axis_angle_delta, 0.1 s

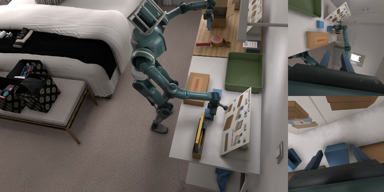R 580 -360 827, -1 0 -100, -6 -100 0, 88. L 462 200 1171, 6 -91 -41, -14 -42 90, 34. Base. Camera 635 -1440 2491, -29 55 -78, 95 27 -17

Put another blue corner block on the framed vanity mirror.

right position: 0.0 0.0 -1.8; rotation: -0.20 -0.97 0.12 0.1
left position: 0.0 0.0 0.0; rotation: 0.66 0.59 -0.46 0.1
base: 0.0 0.0 0.0
